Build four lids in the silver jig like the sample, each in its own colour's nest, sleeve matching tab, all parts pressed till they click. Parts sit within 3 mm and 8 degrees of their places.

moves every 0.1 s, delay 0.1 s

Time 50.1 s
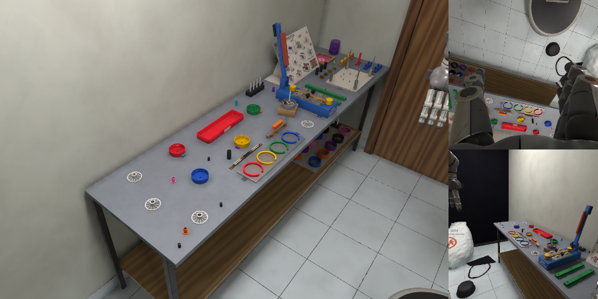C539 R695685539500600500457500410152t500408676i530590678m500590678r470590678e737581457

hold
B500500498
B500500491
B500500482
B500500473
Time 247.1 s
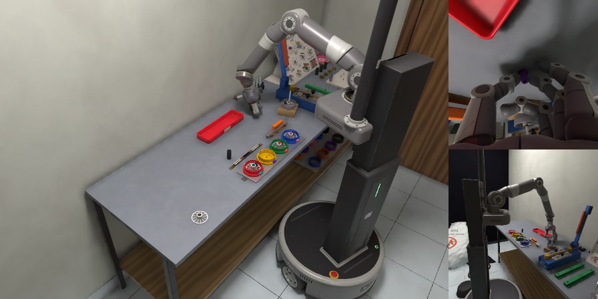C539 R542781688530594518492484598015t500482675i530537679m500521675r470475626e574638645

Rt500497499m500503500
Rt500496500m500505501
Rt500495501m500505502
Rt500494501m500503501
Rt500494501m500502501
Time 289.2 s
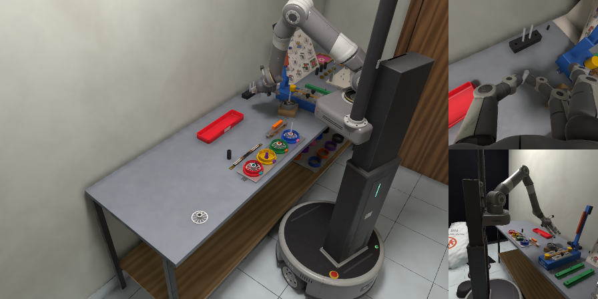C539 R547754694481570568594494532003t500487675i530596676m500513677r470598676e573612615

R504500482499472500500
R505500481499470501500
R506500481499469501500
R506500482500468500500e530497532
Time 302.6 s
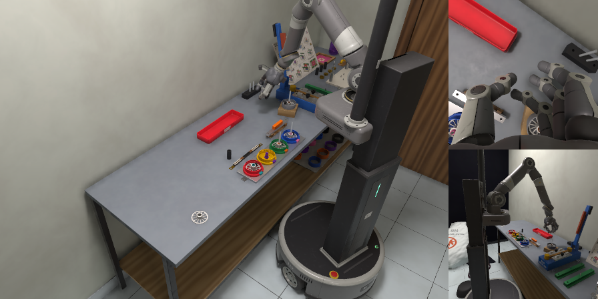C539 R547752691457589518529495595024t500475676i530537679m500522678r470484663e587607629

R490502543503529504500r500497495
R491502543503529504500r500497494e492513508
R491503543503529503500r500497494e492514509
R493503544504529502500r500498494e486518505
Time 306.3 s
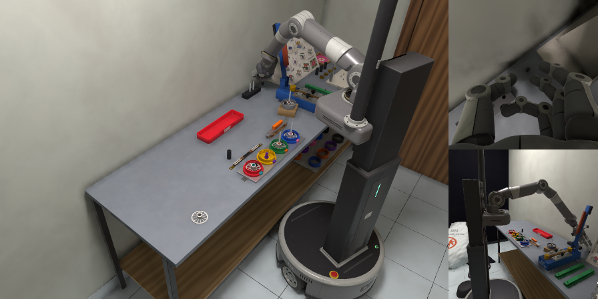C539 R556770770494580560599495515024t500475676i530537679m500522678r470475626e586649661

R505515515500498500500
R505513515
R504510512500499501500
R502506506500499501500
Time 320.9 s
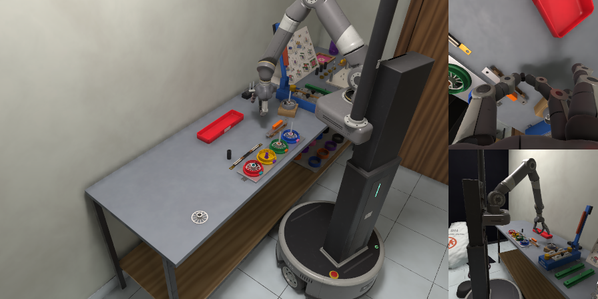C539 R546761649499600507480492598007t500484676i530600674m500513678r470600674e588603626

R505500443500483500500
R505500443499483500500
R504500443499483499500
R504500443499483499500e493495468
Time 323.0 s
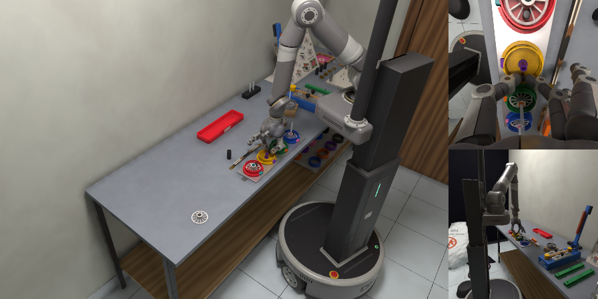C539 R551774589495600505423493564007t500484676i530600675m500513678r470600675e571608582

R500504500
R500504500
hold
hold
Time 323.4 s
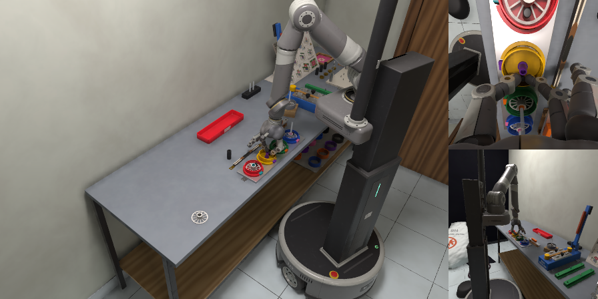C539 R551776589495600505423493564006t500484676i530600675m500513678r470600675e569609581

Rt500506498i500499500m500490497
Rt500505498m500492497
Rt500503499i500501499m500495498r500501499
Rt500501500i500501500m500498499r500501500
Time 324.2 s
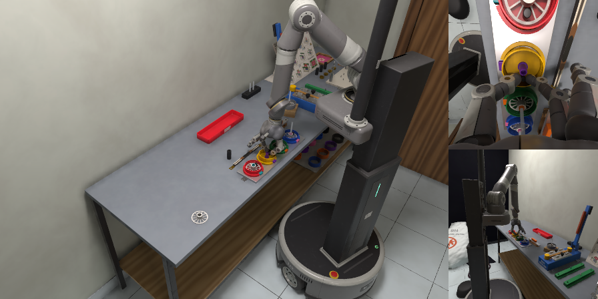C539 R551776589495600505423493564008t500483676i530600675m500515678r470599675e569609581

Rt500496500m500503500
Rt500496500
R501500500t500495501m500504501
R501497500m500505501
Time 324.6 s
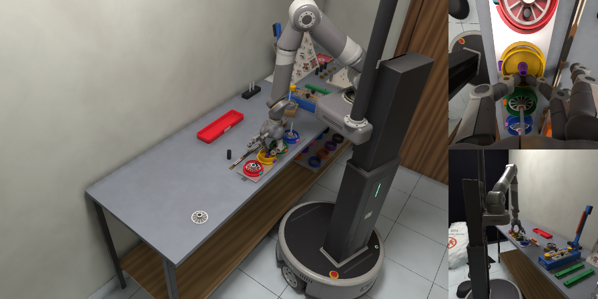C539 R551776589495600505423493564010t500482675i530600675m500515678r470599675e569609581

R501494501t500494502
R500491501501500501500m500504501
R500491501m500501500
R500494500500500501500t500499500i500502499r500502499
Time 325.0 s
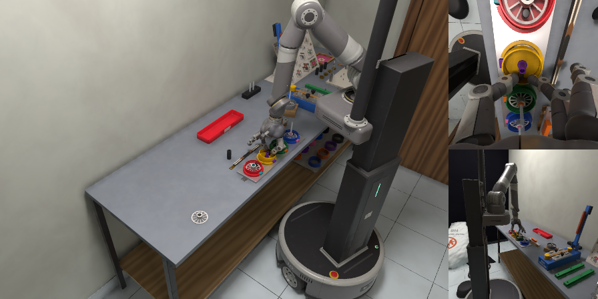C539 R551773589494600506423492564019t500478676i530600675m500519679r470599675e572606581

Rt500501500i500506496m500499500r500506497
Rt500503500i500513492m500499500r500515491
Ri500518488r500515490
Rt500505500i500520485m500495500r500519485
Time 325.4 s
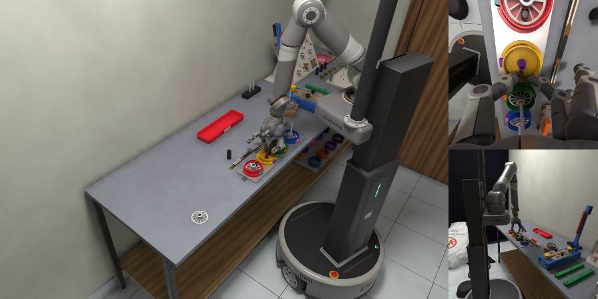C539 R551772589494600506423492564016t500479676i530611668m500518678r470611668e573606581

Rt500506500m500494500
R500501500t500506500m500494500
Rt500506500m500494500
Rt500506500m500494500
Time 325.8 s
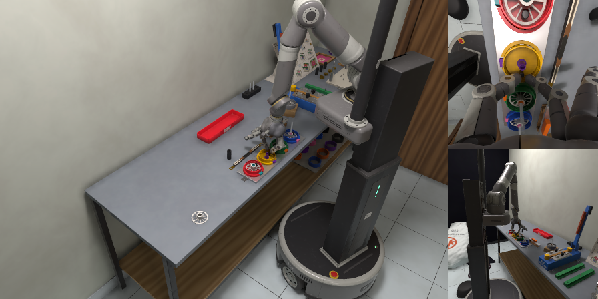C539 R551772589494600506423492564004t500485676i530622660m500512679r470624657e572606581

Rt500506500m500494500
Rt500509496i500502498m500487494r500498502
R500503500t500520490i500499501m500471484r500496504
R500507500t500513494i500490508m500480490r500493506
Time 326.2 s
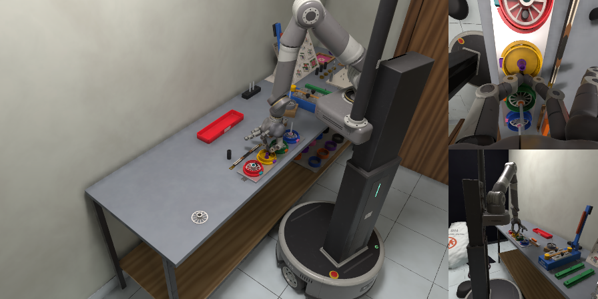C539 R551773589494600506423492564000t500490676i530621660m500507678r470623658e572607580

R501509500t500508496i500489508m500487494r500492506
R502510500t500501499i500490507m500496498r500492506
R502514501t500506497i500496503m500488494r500492506
R502516501t500503499i500499500m500491497r500494505
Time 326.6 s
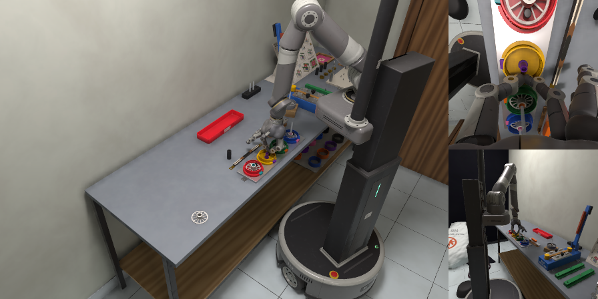C539 R552775589493600505423491564000t500492673i530610669m500510677r470614665e570608578

R501516501i500502498r500497502
R501515501i500506496r500502499
Rt500502502i500506496r500504497
Ri500504497r500505496
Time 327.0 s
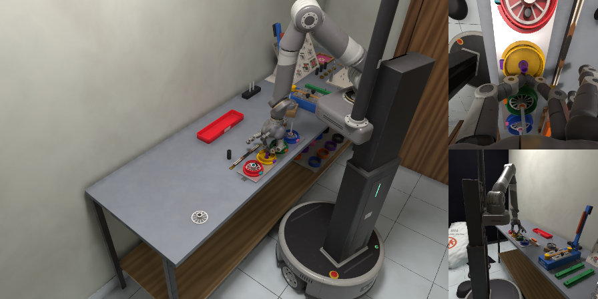C539 R552775589493600506423491564000t500493672i530615665m500511677r470613666e570609577

Ri500502498
hold
Rr500502499
R500510502t500494503i500503498m500496499r500503498
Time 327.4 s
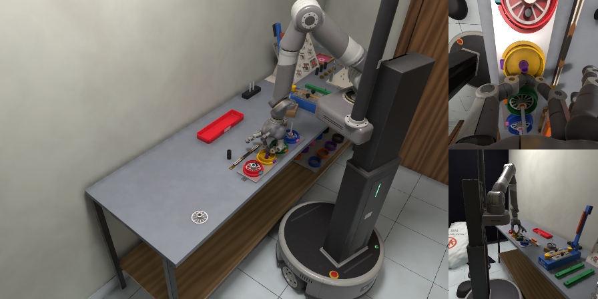C539 R552775589493600506423491564000t500494673i530617663m500512678r470616663e570609577

R499504502t500481503i500506496m500510500r500506495
R499498501t500475503i500507494m500520500r500507494
R498491499t500472502m500520500
R495482494500499500500t500478501i500503497
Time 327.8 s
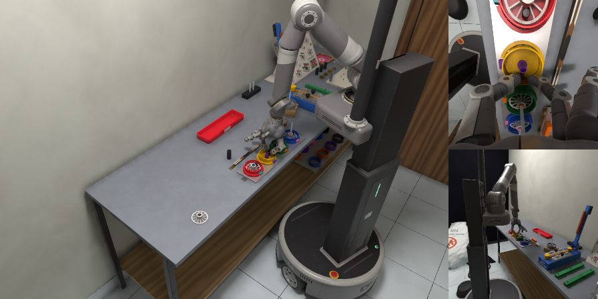C539 R551773589494600506423492564028t500475676i530621660m500526678r470623658e572607580

R490478487499498501500t500485500i500503497m500508500
R477484475498497501500t500495500m500503500
R467491462497496501500t500501500m500501500
R462496456497495501500t500503500i500503497e491508505
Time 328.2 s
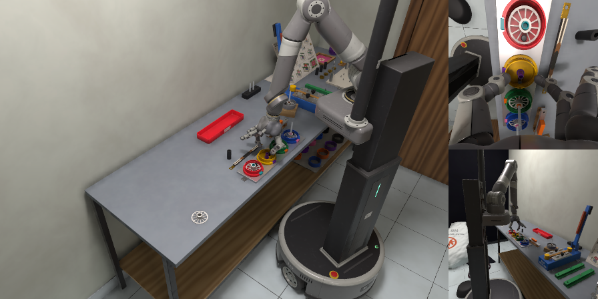C539 R542766578492600503421492560047t500462676i530620661m500533678r470624657e576603584

R460499454497494501500t500503500
R460500454496494501500i500503497
R460500453496495501500i500503497
R460500453496495502500i500503497
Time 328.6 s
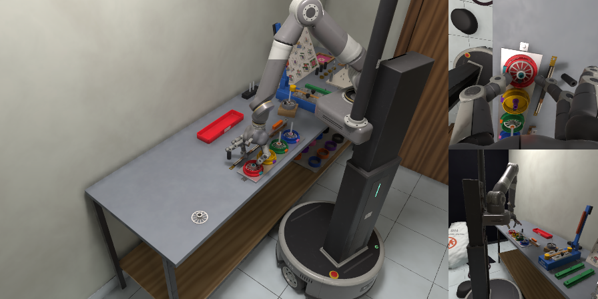C539 R524765557491600497416494554045t500465676i530618662m500533678r470624657e569610584

R460500453496494502500i500503497
R460500454496495502500i500503497
R460501454496495502500
R460501454496494501500i500505496
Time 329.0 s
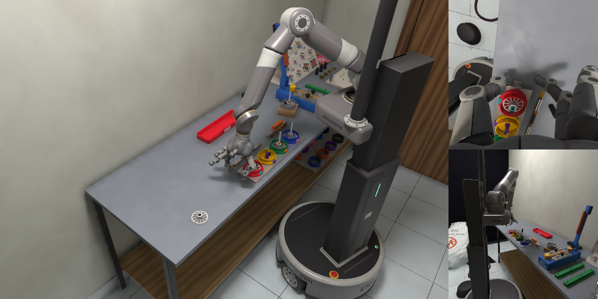C539 R506766535490599491412495547045t500465676i530616665m500533678r470624657e561620580

R460500454496494501500e482532491
R460500454496495502500e484533488
R461500454496495502500i500505496e485535484
R461501455496495502500i500504496e486538481
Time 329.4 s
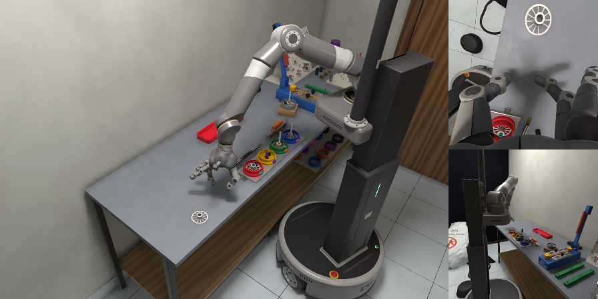C539 R488766514491598485408497539045t500465676i530621660m500533678r470624657e554636574

R462503456496495502500e487543477
R466508461497495501500i500504496
R470514467497496501500i500503497
R480519478497497502500
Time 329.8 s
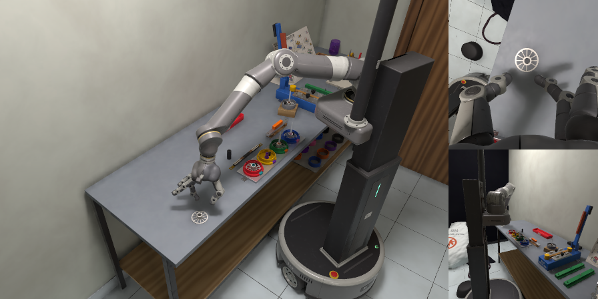C539 R473769496492598480405499532045t500465676i530621661m500533678r470624657e549657563

R491522490498498502500
R498516498i500503497
R500506500499499501500
Ri500503497
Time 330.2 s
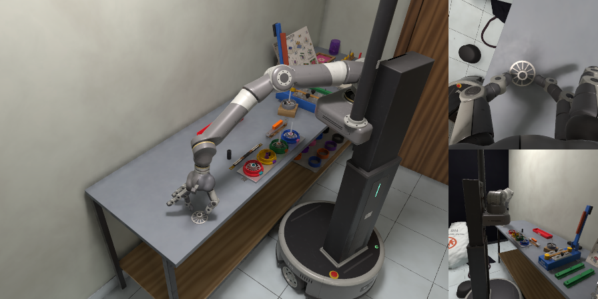C539 R471776493491597477405498530045t500465676i530619662m500533678r470624657e549665561

R500500501i500503497
Ri500503497
Ri500506494
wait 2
R500506500t500505500m500496500
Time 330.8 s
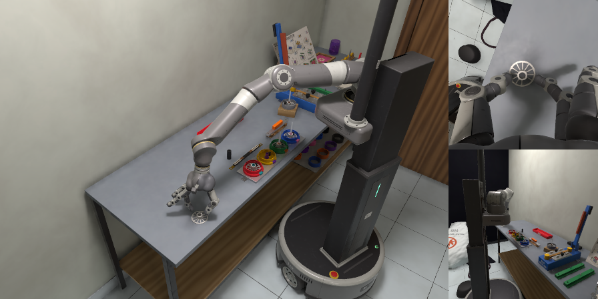C539 R471776493491597477404498530045t500465676i530618663m500533678r470624657e549664561

R500512499
R501514499t500505500m500496500
R500510500t500505500m500496500
R501506501t500505500m500496500
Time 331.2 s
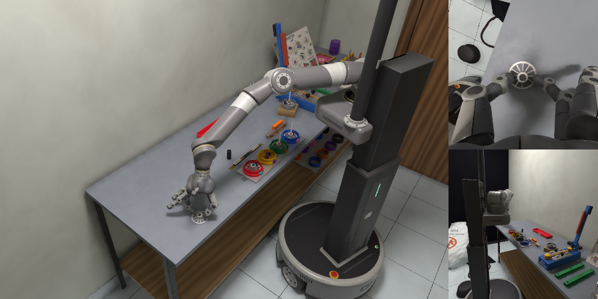C539 R471780493491597477404498530036t500470676i530619662m500529678r470624657e549669560

R501503500t500505500m500496500
Rt500505500m500496500
Rt500505500m500496500
Rt500505500m500496500
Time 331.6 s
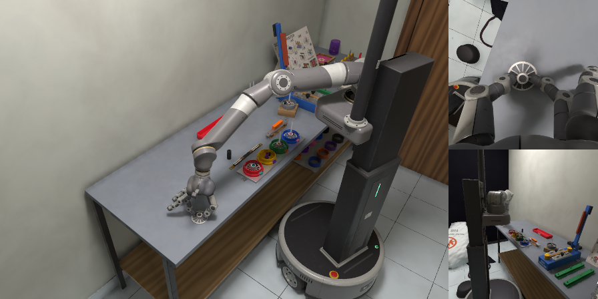C539 R471782493491597477405498530026t500475676i530619662m500525678r470624657e549669560

Rt500505500m500496500
Rt500505500m500496500
Rt500502499m500496499
R500498500t500505498i500503498m500491497r500495504
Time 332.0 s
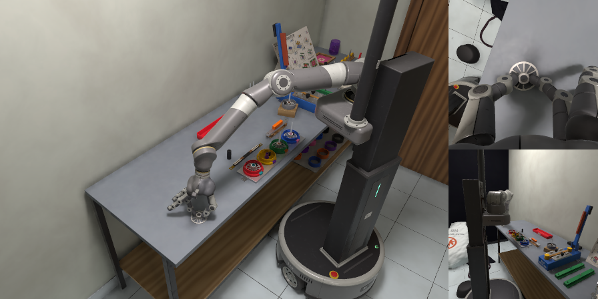C539 R471782493491597477405498530021t500479676i530619662m500523678r470624657e549669560

R500490500500501500500t500508496i500498501m500485494r500493506
R501480501500502500500i500494504r500492506
R506470506500505500500t500509497i500492506m500485495r500492506
R511465513500508500500i500492505r500492506
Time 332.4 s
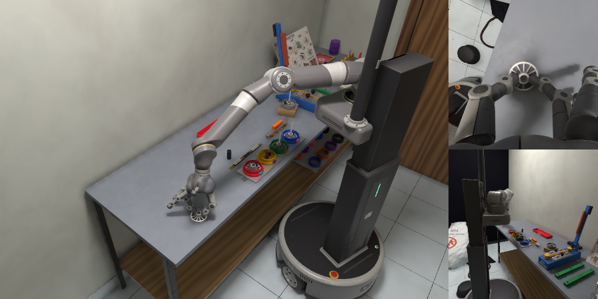C539 R471776494490597477405498532018t500479675i530615665m500521677r470617663e549660562

R519472523500509500500i500492505r500492505
R526482530500509499500i500492505r500492505
R531490536500510499500i500492505m500486495r500492505e510457526
R535495540500511499500i500492505r500492505e513459525
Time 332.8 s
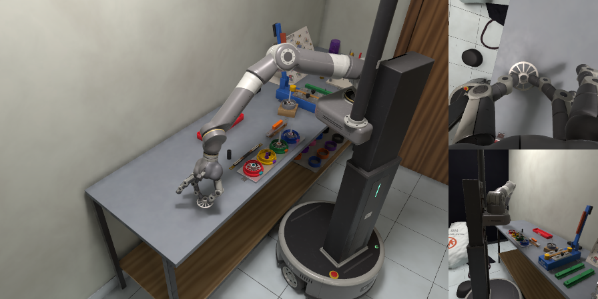C539 R480765505487597479411498545018t500479676i530606671m500521678r470608669e553638572

R538498543501511499500i500493504r500492505e515461520
R538499544501511499500r500491504
R538500543500512499500
R538501544500512499500i500498501r500495502
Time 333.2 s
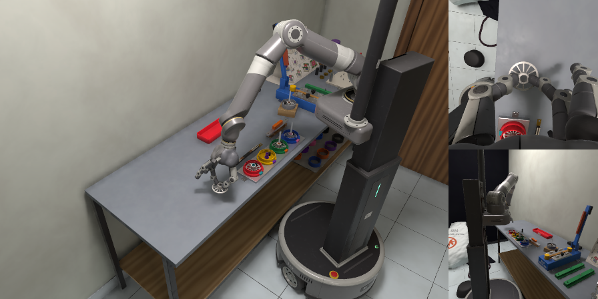C539 R495764522484597481419498559018t500479676i530599675m500521678r470599674e558625578

R538500543500511499500
R538500543501511499500
R538501544501512499500
R538501544500512500500
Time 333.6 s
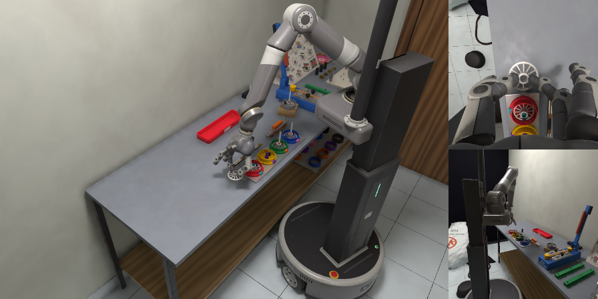C539 R511764542481597484431498573018t500479676i530597676m500521678r470595676e567612581

R538500543500512500500
R538500543501512499500
R537500543501511499500
R537500544500511499500
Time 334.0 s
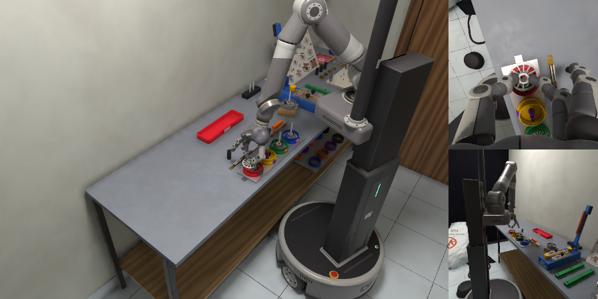C539 R530764564478597489448498585018t500479676i530597676m500521678r470595676e576603583

R536502542500511499500
R532503537501510500500e505496503
R524506528501508500500e500501499
R516509518500506499500e494506498
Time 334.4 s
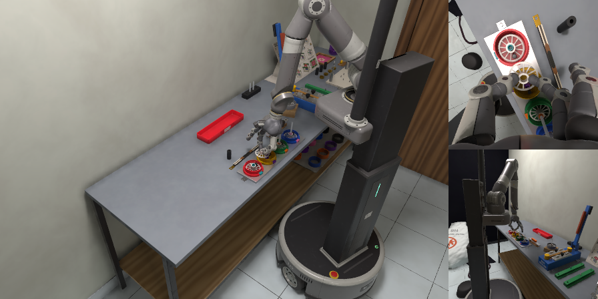C539 R545765581476597492463498593018t500479676i530597676m500521678r470595676e578601586

R509509511500504499500e493507498
R503505504501501500500e496504498
Re499501498
hold
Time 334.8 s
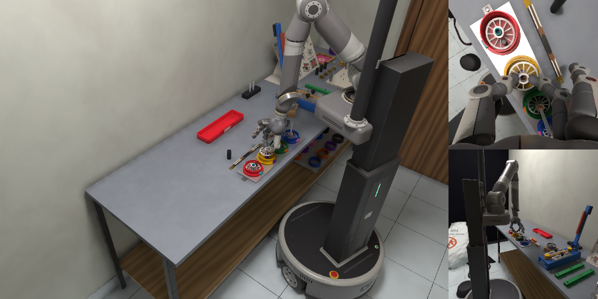C539 R548768585476597494466498594018t500479676i530597676m500521678r470595676e576603586

hold
hold
hold
hold
R501500499500503500500
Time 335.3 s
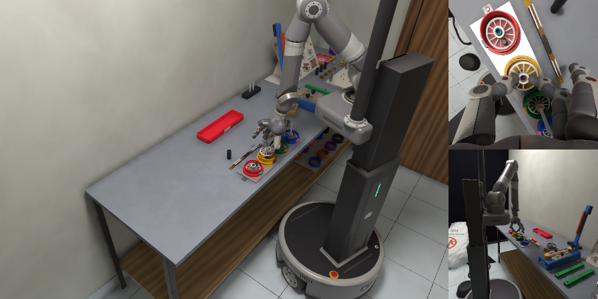C539 R548768585476597494466498594018t500479676i530597676m500521678r470595676e576603586

R502502498499506500500
hold
R500503500
R500505500
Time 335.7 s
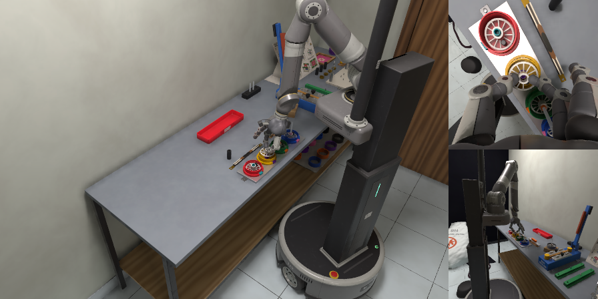C539 R549769585476597494472499596018t500479676i530597676m500521678r470595676e575603585

R500508500
R500510500
R500510500
R500510500
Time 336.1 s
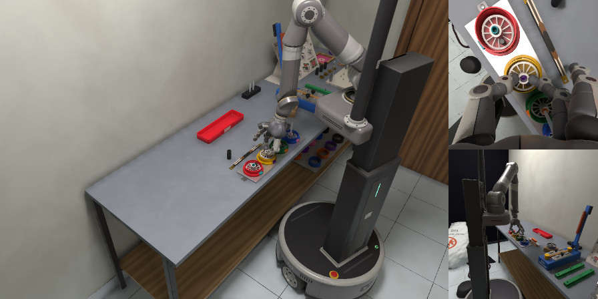C539 R549773585476597494471499596018t500479676i530597676m500521678r470595676e571607584

R501511500
R501511500
R501510500
R502512500
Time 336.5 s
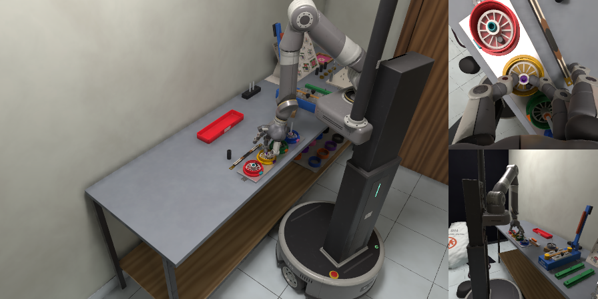C539 R549776585476597494471499596018t500480675i530597676m500521677r470595676e568611583

R502515500
R501514501
R501513501
R501508501e495507494
